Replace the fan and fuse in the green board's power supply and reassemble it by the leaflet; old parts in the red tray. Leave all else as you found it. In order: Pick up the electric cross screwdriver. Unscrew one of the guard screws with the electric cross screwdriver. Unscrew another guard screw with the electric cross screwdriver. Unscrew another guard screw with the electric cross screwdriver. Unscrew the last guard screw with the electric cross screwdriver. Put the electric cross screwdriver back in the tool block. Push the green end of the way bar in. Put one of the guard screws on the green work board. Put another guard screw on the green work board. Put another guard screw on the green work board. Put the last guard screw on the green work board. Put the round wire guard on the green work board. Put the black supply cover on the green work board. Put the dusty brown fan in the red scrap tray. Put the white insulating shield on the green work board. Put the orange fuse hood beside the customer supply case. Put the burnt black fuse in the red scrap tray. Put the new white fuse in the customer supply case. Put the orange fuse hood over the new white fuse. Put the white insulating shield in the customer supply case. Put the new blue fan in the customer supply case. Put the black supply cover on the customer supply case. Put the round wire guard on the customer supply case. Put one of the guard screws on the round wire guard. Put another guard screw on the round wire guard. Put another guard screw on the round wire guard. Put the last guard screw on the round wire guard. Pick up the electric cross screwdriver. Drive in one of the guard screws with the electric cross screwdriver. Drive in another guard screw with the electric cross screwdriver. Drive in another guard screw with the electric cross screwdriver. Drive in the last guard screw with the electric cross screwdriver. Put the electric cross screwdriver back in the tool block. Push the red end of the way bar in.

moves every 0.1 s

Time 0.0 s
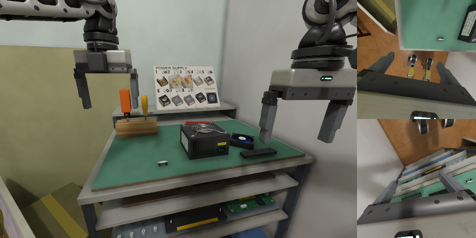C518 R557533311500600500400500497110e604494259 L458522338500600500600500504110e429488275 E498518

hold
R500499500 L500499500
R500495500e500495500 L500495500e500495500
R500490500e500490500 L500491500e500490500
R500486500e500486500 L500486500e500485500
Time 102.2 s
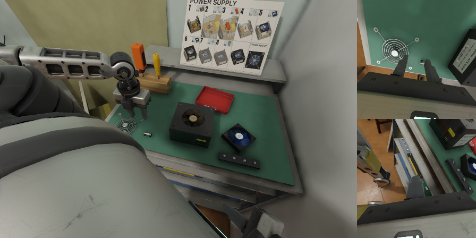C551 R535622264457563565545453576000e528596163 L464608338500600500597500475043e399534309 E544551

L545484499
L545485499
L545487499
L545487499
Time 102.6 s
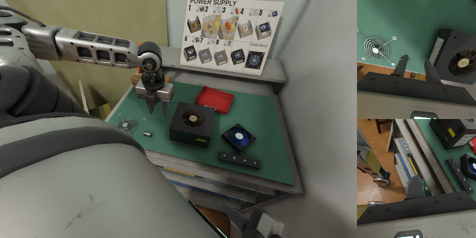C551 R535622264457563565545453576000e528596163 L484601338500600500597500475043e413531326 E544551

L543489499e539487529
L539492499e536486523
L529498499
L519502500
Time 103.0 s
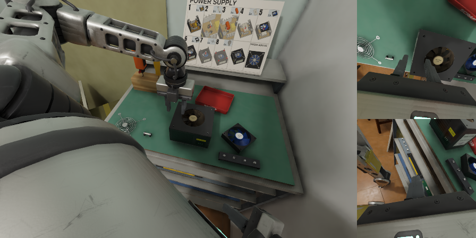C551 R534622264457563565546453576000e528596163 L499599337500600500597500475043e429525337 E544551

L509502499
L503501500
hold
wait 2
L499503500
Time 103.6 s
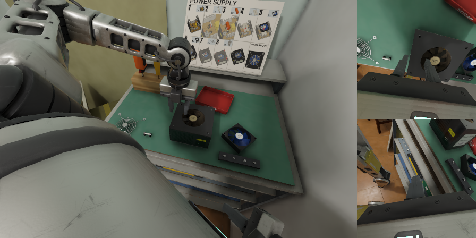C551 R535622264457563565545453576000e528596163 L501599337500600500597500475043e431525338 E544551

L499506500
L499511500
L500513500
L500509500
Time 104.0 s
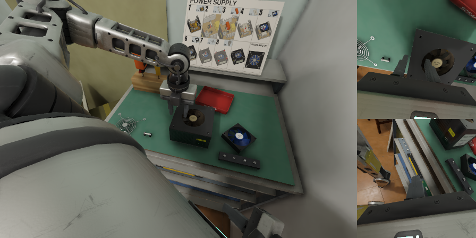C551 R535622264457563565545453576000e528596163 L501603337500600500597500475043e432526338 E544551

hold
hold
hold
L500500500500500500460
L500500500500500500460
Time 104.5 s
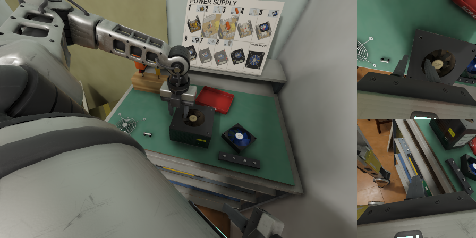C551 R535622264457563565545453576000e528596163 L501604337500600500597500475042e432526338 E544551

L500500500500500500460
L500500500500500499490
L500493500500500499490
L501479500500500500490
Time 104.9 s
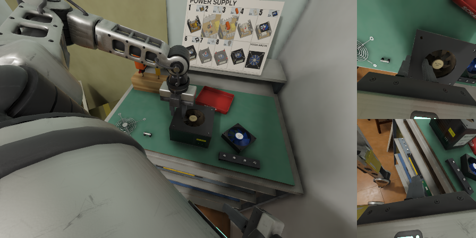C551 R535622264457563565545453576000e528597163 L500604337500600500597500475031e432526338 E544551

L501468500
L501464500
L500464500
L500464500
